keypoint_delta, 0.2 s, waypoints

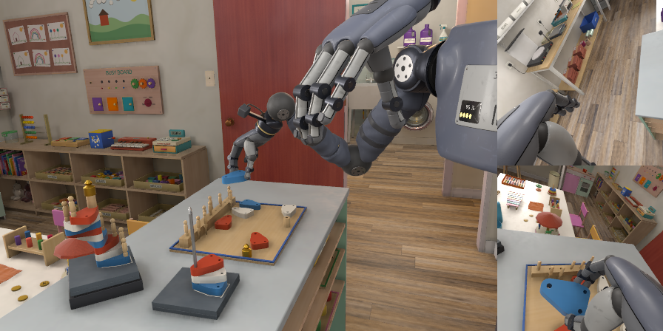R -38 308 1060, -21 97 -14, -59 -1 81, 43, tips 15 17 124, 24 76 125, 6 76 125, -10 43 56, -22 41 51. L 109 75 426, 0 100 0, 95 0 32, 96, tips 15 12 123, 21 -106 124, 4 -106 125, -13 -107 122, -28 -104 102. Base. Camera 541, -1 26 96, 100 5 0

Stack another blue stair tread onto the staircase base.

R475481461503500508510501474t504543484i497476494m499478493r500500500l501499501 L500500500
